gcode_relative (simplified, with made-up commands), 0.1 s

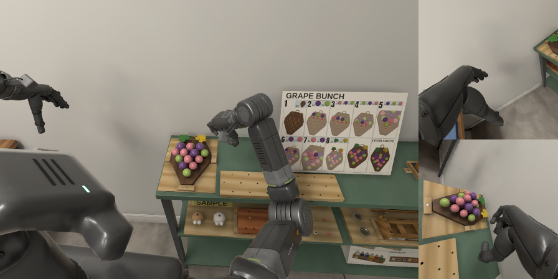R 539 -178 167, 16 -7 -99, 59 81 4, 29, tips 16 17 107, 16 77 108, 6 43 74, -10 40 66, -21 39 60. L 466 332 290, 0 0 -100, -100 0 0, 96, tips 15 12 123, 21 -106 124, 4 -106 125, -13 -107 122, -28 -104 102. Base. Camera -26 -205 714, 71 10 -70, 11 -99 -2

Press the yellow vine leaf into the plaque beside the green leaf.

M2
